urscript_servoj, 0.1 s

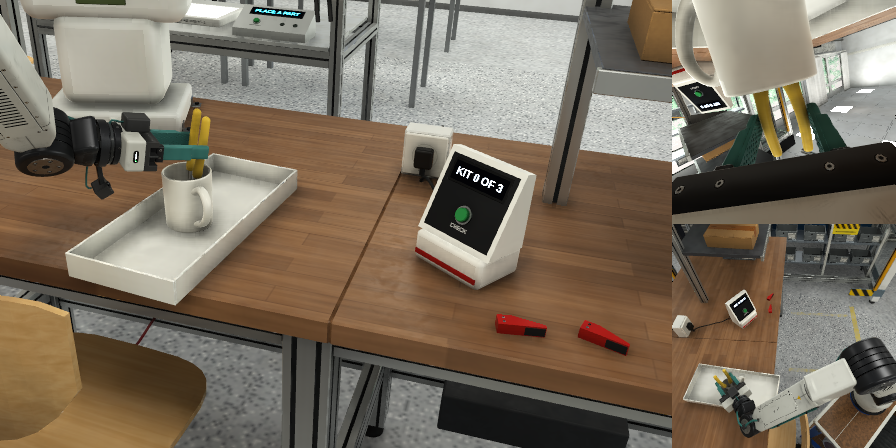R joints -64 28 110 -103 65 -42, 701 471 142, 98 0 -17, 0 100 0, 54. Camera 383 -511 551, 45 76 -47, 87 -49 5
servoj([-1.1135, 0.4870, 1.9140, -1.7958, 1.1354, -0.7288])
rq_move(130)

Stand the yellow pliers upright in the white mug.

servoj([-1.1138, 0.5035, 1.9203, -1.8057, 1.1407, -0.7046])
rq_move(37)
